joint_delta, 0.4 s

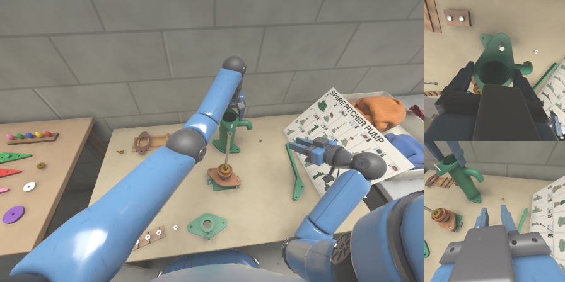R joints 48 7 130 57 -101 -42, 474 -374 199, 79 36 -50, 42 -91 0, 30. L joints -33 69 39 0 -108 32, 640 -144 205, 0 0 -100, -2 -100 0, 88. Torso joints 515. Base. Camera 107 -9 716, 63 -7 -78, -11 -99 0

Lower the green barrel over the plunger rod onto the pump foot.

R502498503502499500500 L501498518500488730490 B500500500
